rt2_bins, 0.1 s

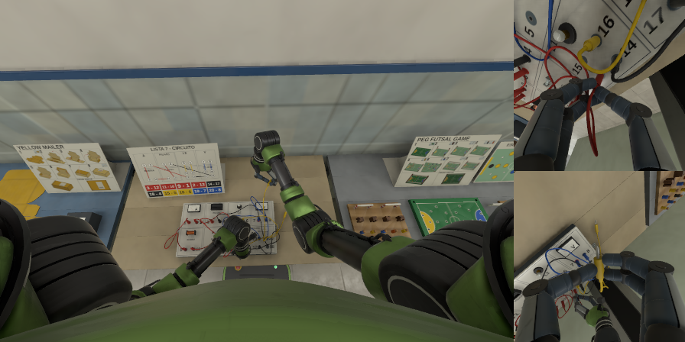R 461 -61 217, -40 -36 -84, -32 -80 50, 6, tips 0 -11 127, 12 12 131, -12 12 131. L 201 101 76, 6 31 -95, -81 -55 -23, 0, tips 0 1 142, 12 -12 146, -12 0 144. Base. Head 0 62. Camera 94 0 1024, 47 0 -88, 0 -100 0

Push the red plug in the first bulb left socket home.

0 128 128 128 128 128 128 255 128 128 128 128 128 128 128 128 128 128 128 128 128 128 128 255 128 128 128 128 128 128 128 128 128 128 128 128 128 128
